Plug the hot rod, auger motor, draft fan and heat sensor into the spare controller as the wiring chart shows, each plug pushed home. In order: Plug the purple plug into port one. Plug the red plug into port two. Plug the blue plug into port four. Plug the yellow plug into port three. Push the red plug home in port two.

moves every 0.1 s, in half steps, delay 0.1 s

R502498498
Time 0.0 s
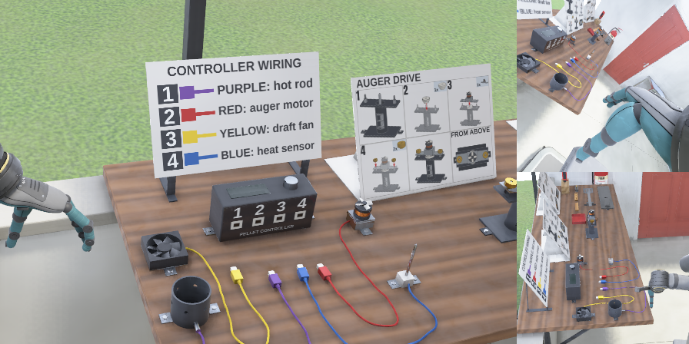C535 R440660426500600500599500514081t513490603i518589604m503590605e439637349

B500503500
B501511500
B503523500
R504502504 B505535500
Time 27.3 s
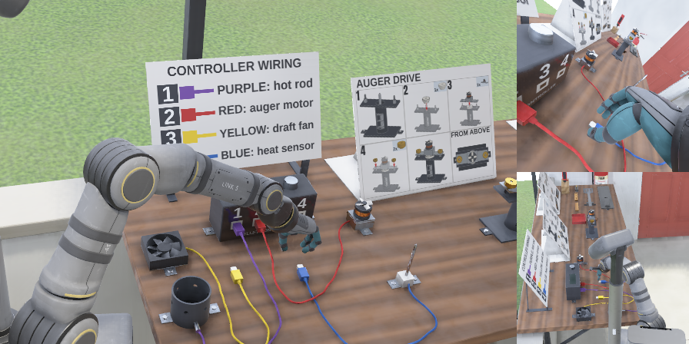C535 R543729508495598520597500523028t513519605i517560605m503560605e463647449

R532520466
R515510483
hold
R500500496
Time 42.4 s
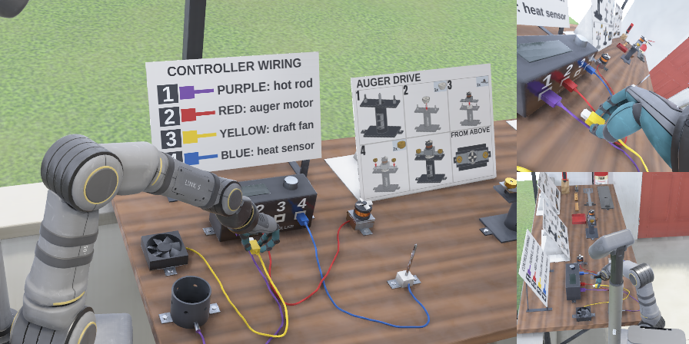C535 R523725510493598519594500533013t513525604i518551605m503551605e454642445

R584502573
R566506560
R544518543
R522530529
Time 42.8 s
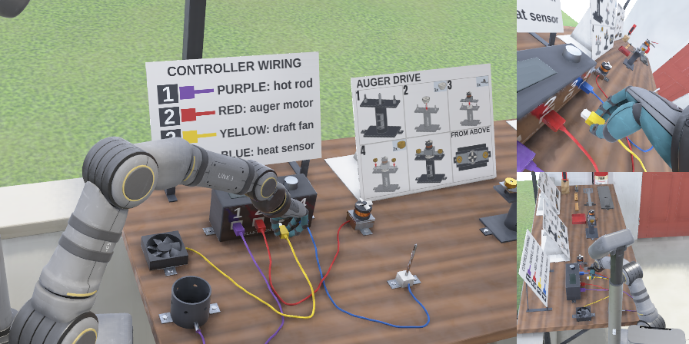C535 R536726521492598519594501534013t513525604i518551605m503551605e462649453

R504528526
R494520526
R493510520
hold
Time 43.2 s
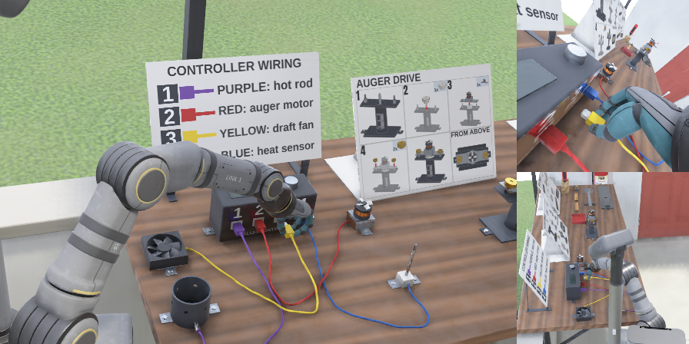C535 R538731527493598520594500534013t513525604i518551605m503551605e464653458

R500500502
hold
hold
R500498504500502500500
R497498510500506498500
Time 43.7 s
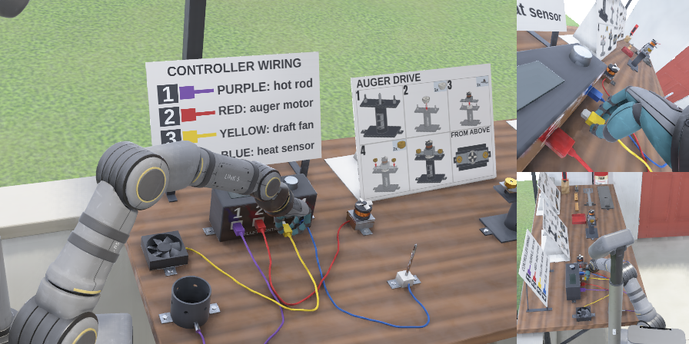C535 R538731528493598520594500534013t513525604i518551605m503551605e464654459

R495500514t500515495i499490496
R495500512
R497500510
R497498512
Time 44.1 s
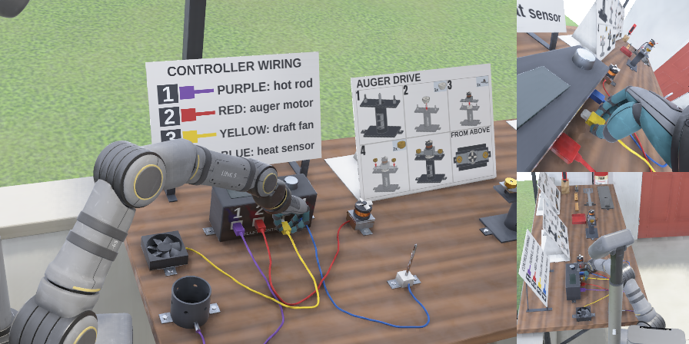C535 R537731530494598520595499531013t512525604i518550605m503551605e463655461

R495498512
R495498510
R498500506
hold
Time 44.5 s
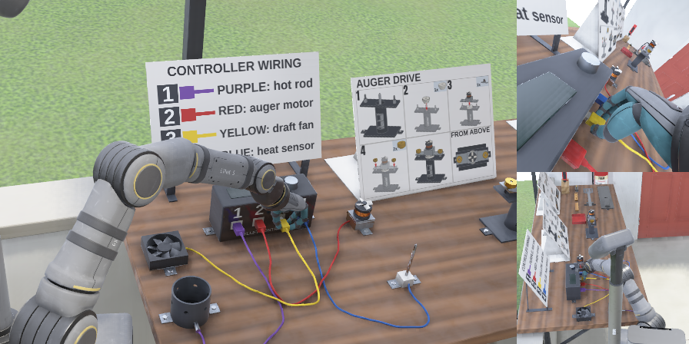C535 R536731532494598520595499531013t511525604i518550605m503551605e463655462

hold
Rt504515496
hold
hold
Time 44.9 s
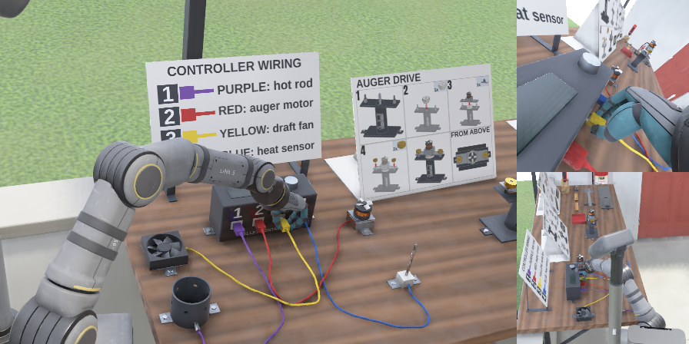C535 R536731533495598520595499531013t510525604i518550605m503552605e463656462

R498498502t505525490i499485494m501492497
R496498504500502502500t507535482i499478489m501488495
R494500508500506502500t507535481
R491500511500508500500t507536481i499476488m501486494
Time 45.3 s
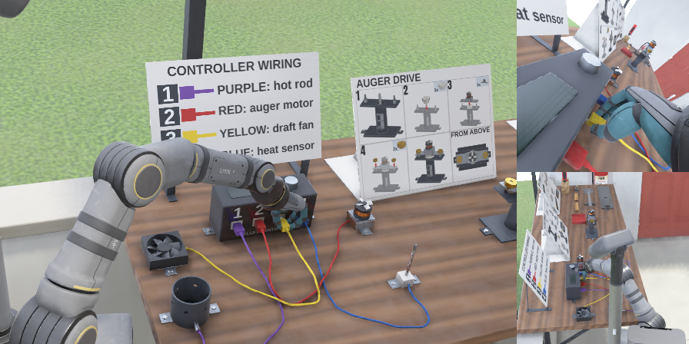C535 R536731533494598520595499531012t511526604i517550605m504552605e462656463

R489500515502512500500
R489500515502514500500
R485500517502514500500
R483500521500512500500
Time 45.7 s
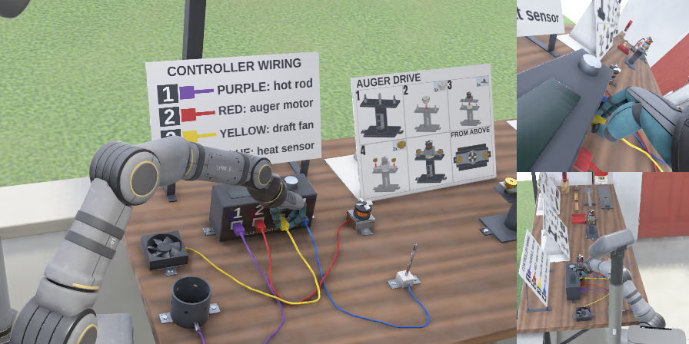C535 R536731534496598520597499523011t509527604i518550605m505553606e460657466

R483498521500508500500t510534481m499484492
R483500521502506500500t509534481m499485493
R485502519
hold
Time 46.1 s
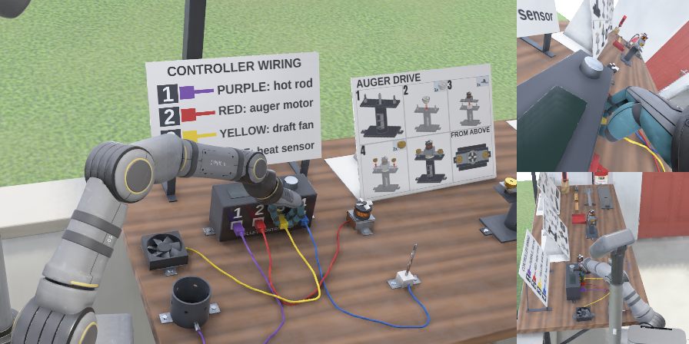C535 R535731535497598520599499517011t508528603i518550605m505553606e458658468

R489500517500494500500
R489500517500490500500
R491500515502486500500
R493500514502486502500
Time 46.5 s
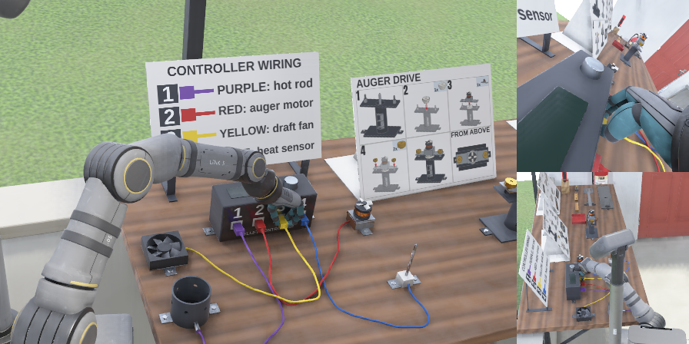C535 R535731535497598520598499519011t507528603i518551605m505553606e458658467

R493500510
R496500508502492502500
R498500504502494500500
R498500500502494500500
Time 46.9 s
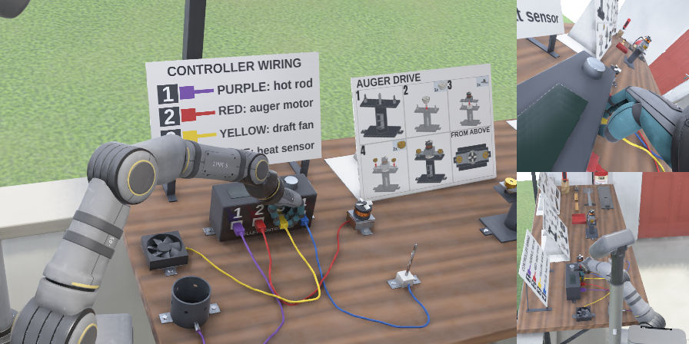C535 R535731535496598520597500523011t508528603i518551605m505553606e460658466

hold
R498500502
hold
hold
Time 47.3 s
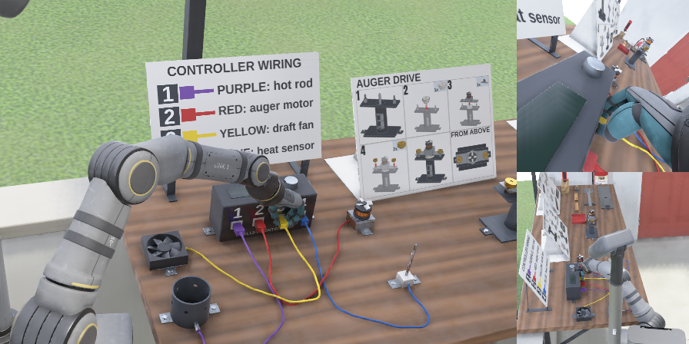C535 R535731535495598520597499525011t509528603i518551605m505553606e460657465

R500498500500500500500
hold
hold
Rt507534481
R500498498500500500500
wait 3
Rt504526489i498482493m499490496
R500498500500498500500t501508498i499495498m500497499
R498498502502496500500t500499500i501500500m500501500
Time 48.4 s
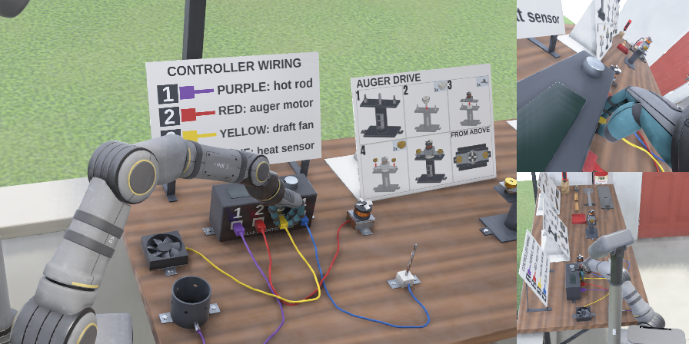C535 R535731535496598520597499524013t509527604i517551605m505553606e460657465

Rt501499500i501501500
Rt501499500i501502500m500502500
Rt501498500i500502500m500502500
Rt501494500i500506500m500506500
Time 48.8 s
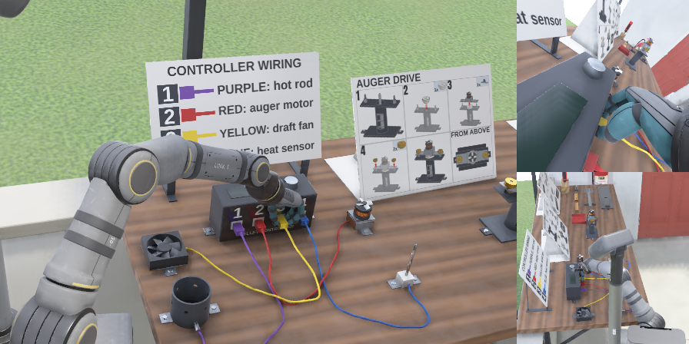C535 R535731535495598521597499526017t509525604i519554606m505556606e460657465

Rt502492500i500508499m500507499
Rt502494500i499506499m499504499
Rt502497501i499503500
Rm499500500
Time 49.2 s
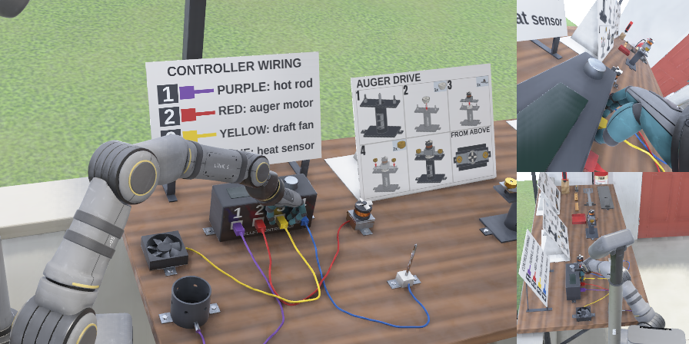C535 R535731535495598521597499526031t512517605i518561605m504561605e460657465

Rt501500500
R502496498t501500500
R504484494
R505470486
R504454468
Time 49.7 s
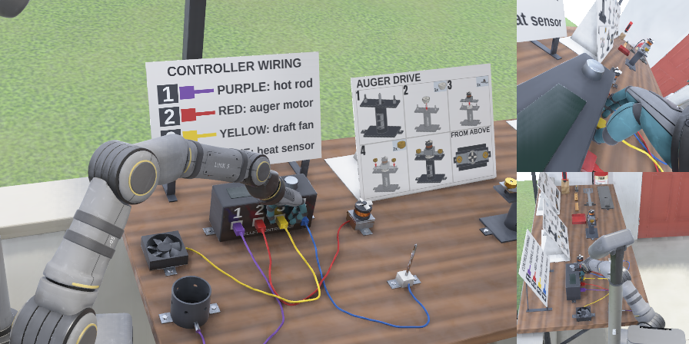C535 R535729535495598521597499526031t512517604i518561605m504561605e460656464

R501442448
R499436422
R496432402
R495434391
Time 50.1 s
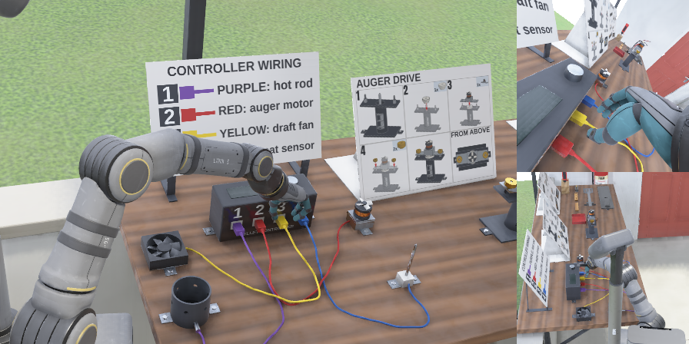C535 R535719523496598521597499526031t512517605i518561605m504561605e457648454

R494438393
R497450414498500502500
R498462436
R500478464
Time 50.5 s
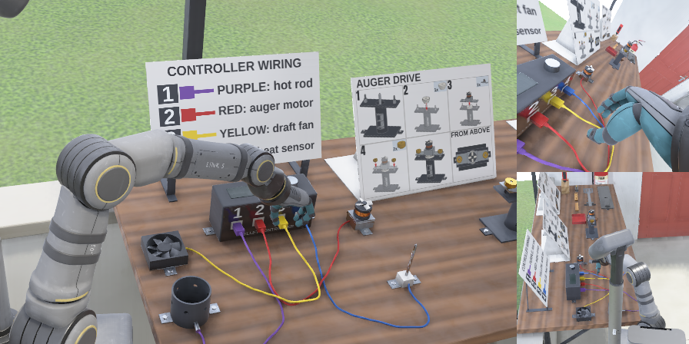C535 R534710509495598521597499526031t512517605i518561605m504561605e454642443

hold
R500498494
hold
hold
R500500502t500501500i500499500m500499500
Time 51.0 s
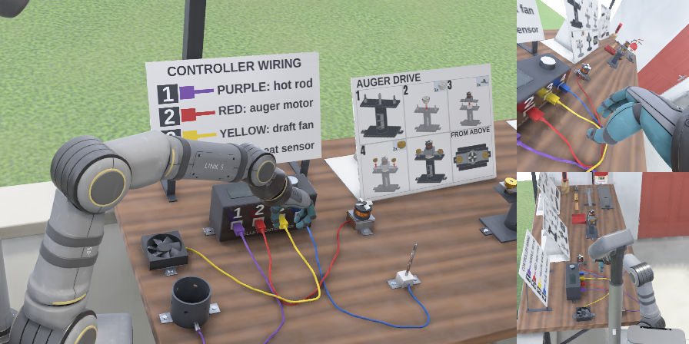C535 R533708506495598520597500526031t512517605i518561605m504561605e453641440

R493510516500498500500t500503500i500498500
R486522533500496500500t501508499i500495499m500498499
R474540559500494500500t500501500i500499500m500499500
R467552576500492500500
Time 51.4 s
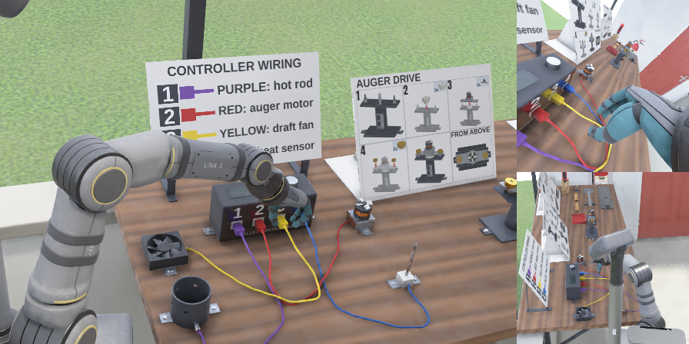C535 R532711510495598520596500527025t513522604i518558605m504560605e453641441

R463560586500490500500
R465558584500490500500t500498500
R472552566502492500500
R481544545
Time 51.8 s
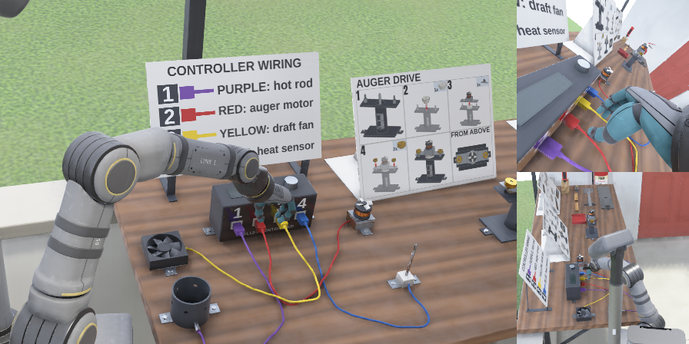C535 R525722525493598519594500533028t513519604i518559605m504560605e455646453

R488538525
R493536514
R498534508
R498530504
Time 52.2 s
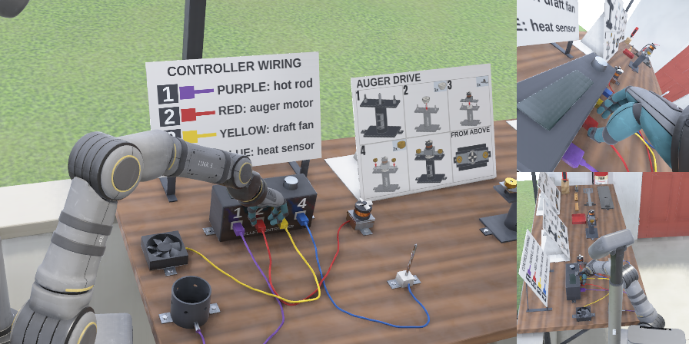C535 R524728529493598520594500534028t513519604i518559605m504560605e455649457

R500520502
R500510500
hold
hold
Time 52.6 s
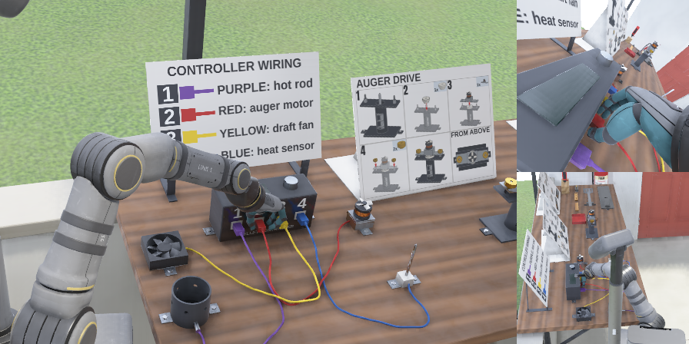C535 R524731530493598520594500534028t513519604i518559605m504560605e455650458

hold
Rt500502500i500497500m500497500
Rt500505500i500495500m500495500
Ri500495500m500495500
Rt500504500i500495500m500495500
Rt500504500i500495500m500495500
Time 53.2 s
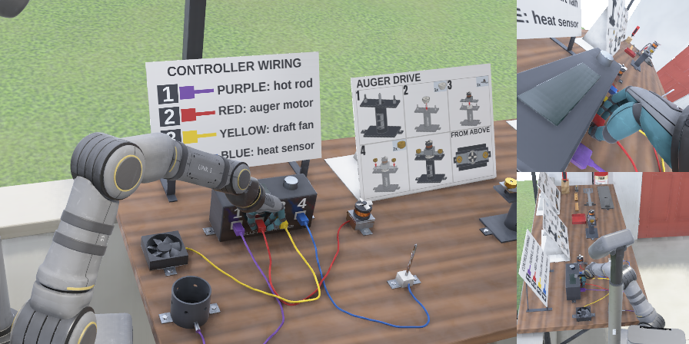C535 R524731530493598520594500534020t513523604i518555605m504555605e455650458

Rt500499500i500494500m500495500
Ri500499500m500495500
Rt500508498i500495498m500498499
Rt502524492i499486494m500495497
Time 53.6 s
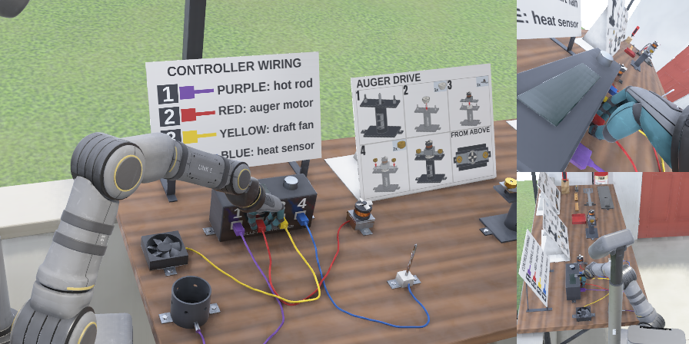C535 R524731530493598520594500534016t513522605i518551606m504550606e455650458

Rt504536483i499478489m500490494
Rt505537480i499476487m500488493
Ri499475487m500487493
Rm501487494
R500498502498498500500
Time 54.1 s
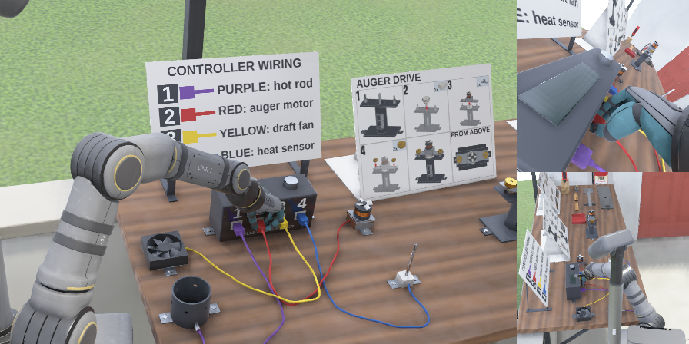C535 R523731530493598520594500534011t513526604i518550605m502550605e455650458

R498498506
R493498512500502500500
R491498513
R491500513502504500500
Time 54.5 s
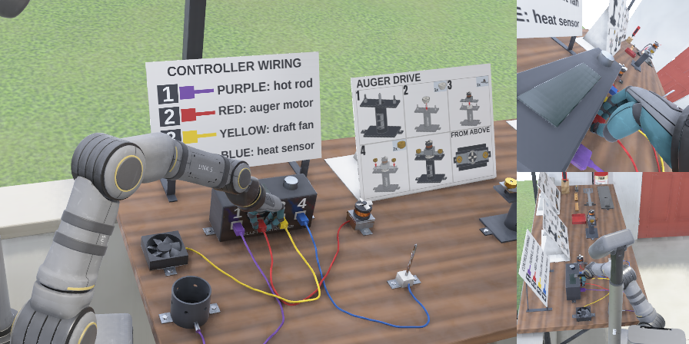C535 R524731530493598519594500533012t512527604i518550605m504551605e455650459

hold
R493498510500498500500
R496498506500494500500
R498498502
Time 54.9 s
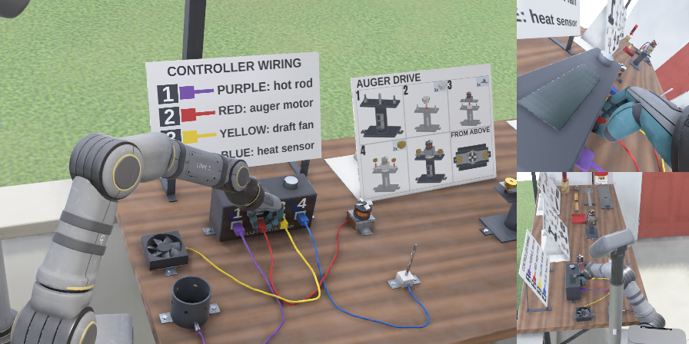C535 R524731530494598519595500532012t511527604i518550605m504551605e455651459

R500498498
hold
hold
Rt507536480
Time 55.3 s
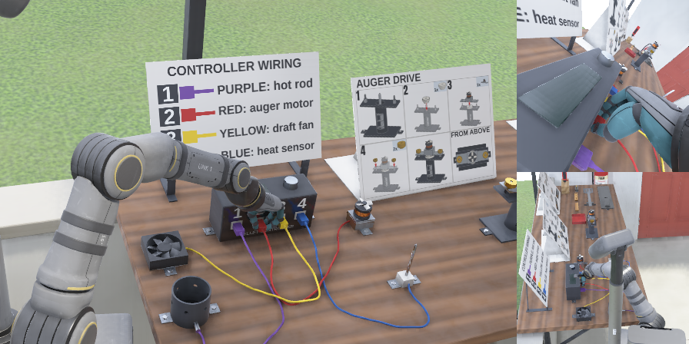C535 R524731530493598519594500534012t512526604i518550605m504551605e455650459

hold
hold
R500498498500500500500
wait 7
Rt505526489i498482492m500490495
R500498500t501508498i499494498m500497499
R498496500t500499500i502500500m500501500
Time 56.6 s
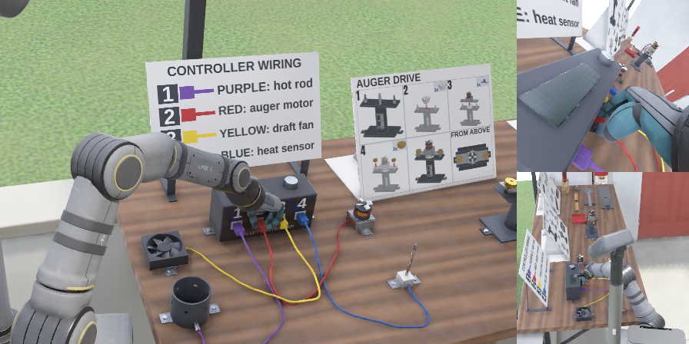C535 R524731530494598519594500534013t512525604i514550605m504551605e455650459

R500498500502500502500t501499500i504502500m500502500
Rt501499500i501502500m500502500
R500498500t501498500i501502500m500502500
Rt501495500i501506500m500506500
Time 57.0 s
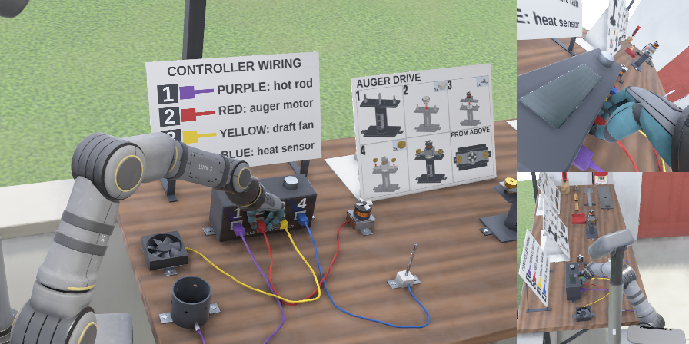C535 R523731531493598520594500534017t512523604i517553605m505553605e455650459

Rt500493500i500508500m500508500
Rt500495500i500506500m499506500
hold
Ri500501500
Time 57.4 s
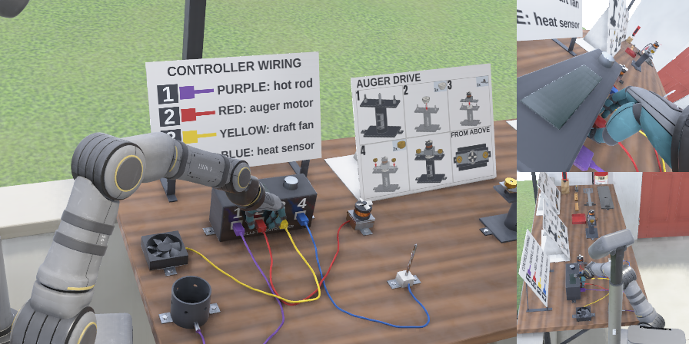C535 R523731531493598520594500534031t512517604i518561605m504561606e455650458

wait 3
R500494496
R502486494
R505474488
R512456475
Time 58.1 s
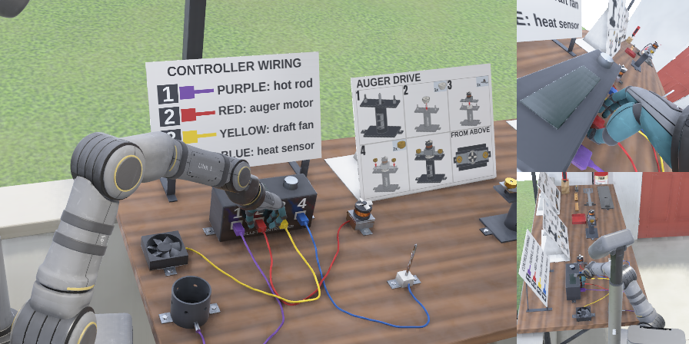C535 R523730530493598520594500534031t512517604i518561605m504561606e455650458

R517442455
R526434431
R533432414
R538430406
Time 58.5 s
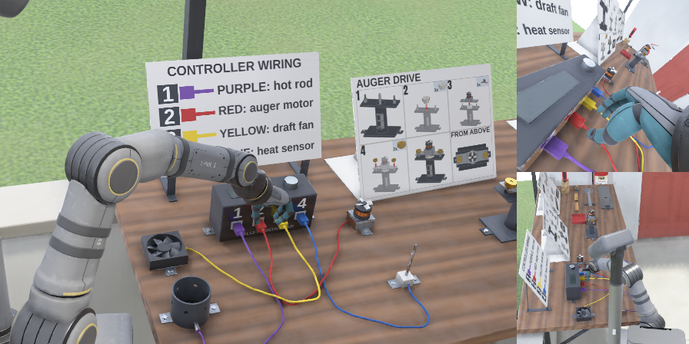C535 R526720522493598520594500534031t512517604i518561605m504561606e455646451

R536436408
R529448424
R521462445
R512478469
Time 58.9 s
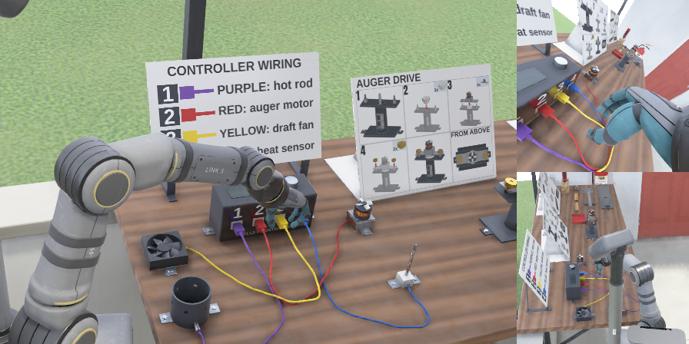C535 R532709507493598520594500534031t512517604i518561605m504561606e454640438

hold
hold
hold
hold
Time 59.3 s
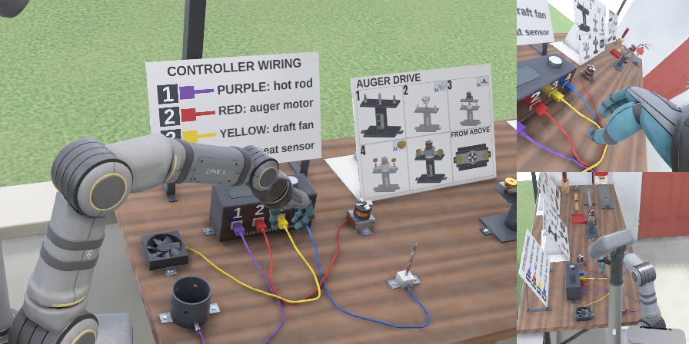C535 R533708505493598520594500534031t512517604i518561605m504561606e453640437

hold
hold
hold
hold
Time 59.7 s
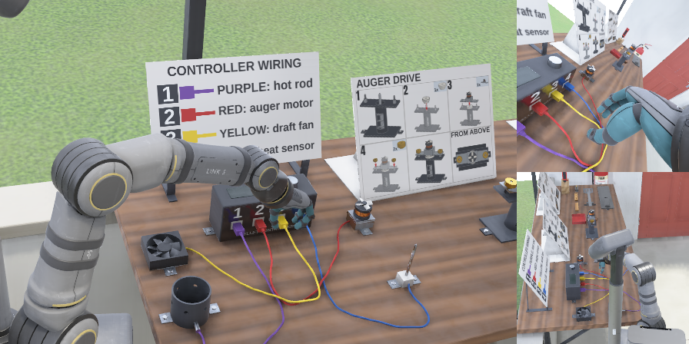C535 R533708505493598520594500534031t512517604i518561605m504561606e453640437

hold
